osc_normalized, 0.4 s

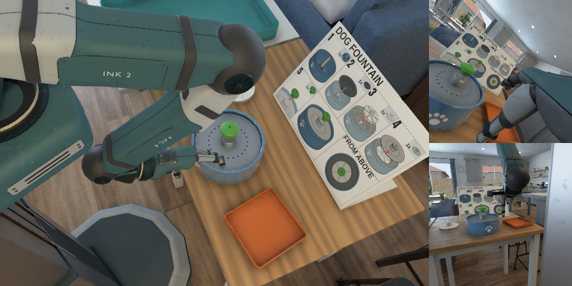R 310 -138 157, 41 -23 -88, 72 -51 47, 96, tips 15 -12 123, 21 106 124, 4 106 125. Base. Camera 77 -403 921, 35 33 -88, 72 -69 3

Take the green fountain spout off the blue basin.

[0.000, 0.000, 0.000, 0.000, 0.000, 0.000, -1.00, 0.000, 0.000, 0.000, 0.000, 0.000, 0.000, 0.000, 0.000, 0.000, 0.102, 0.001, 0.024]
